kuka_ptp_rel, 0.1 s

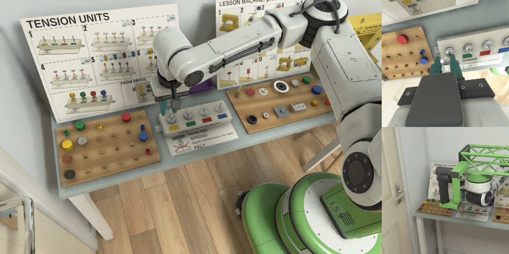R joints 110 93 -100 121 87 -80 99, 576 -398 87, 0 0 -100, -100 -5 0, 24. Torso joints 366. Base. Camera 722 42 704, -26 -49 -83, -95 30 12

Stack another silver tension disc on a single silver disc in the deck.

PTP_REL {A1 3.48, A2 0.14, A3 0.04, A4 2.02, A5 -0.22, A6 -0.07, A7 -1.45}
GRIP(18.5)
